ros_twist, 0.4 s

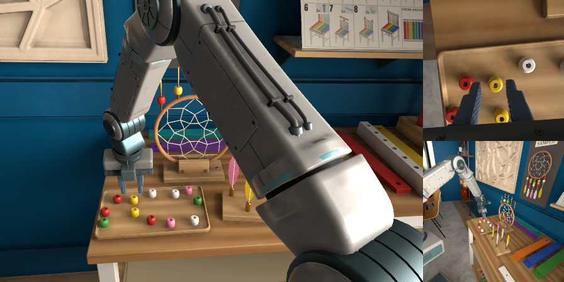R 669 -17 55, 22 -11 -97, -44 -90 0, 30. Base. Camera -22 242 590, 71 -52 -48, -56 -82 5

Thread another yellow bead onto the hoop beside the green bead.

twist: {linear: {x: 0.000, y: -0.002, z: -0.004}, angular: {x: 0.00, y: 0.00, z: 0.00}}
gripper: {position: 0.030}
cmd_vel: {linear: {x: 0.000, y: 0.000}, angular: {z: 0.000}}
